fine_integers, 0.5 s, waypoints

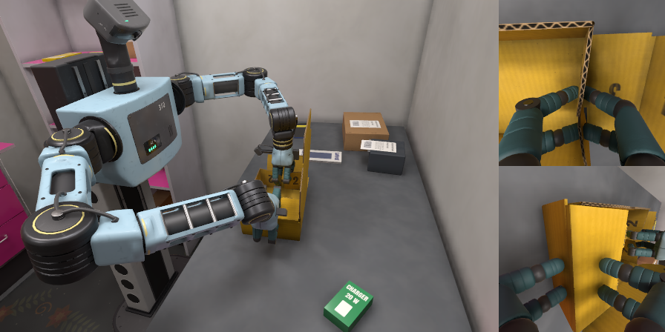R 465 -87 846, -4 69 -72, -4 72 69, 35, tips 19 -26 110, 19 25 110, -19 26 110, -19 -25 110. L 457 128 809, 1 0 -100, -1 100 0, 0, tips 18 4 129, 19 -9 126, -19 -6 104, -19 7 104. Base. Camera 622 -659 1342, -29 82 -50, 95 30 -7
46501,-8688,84618,787,-28959,-11660,3470,1852,-2557,10985,1857,2533,10959,-1857,2611,11039,-1857,-2535,10961,45677,12799,80856,-133,31268,-15,0,1751,367,12931,1857,-928,12639,-1857,-617,10385,-1857,693,10391,0,0,0

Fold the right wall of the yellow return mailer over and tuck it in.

46558,-7532,82498,834,-30857,-5093,3463,1854,-2627,11066,1857,2529,10916,-1857,2585,10962,-1857,-2634,11061,45623,12968,79866,-60,31457,-6,0,1855,-1071,12150,1857,1014,11552,-1857,362,9764,-1857,-334,9787,-2,14,-2
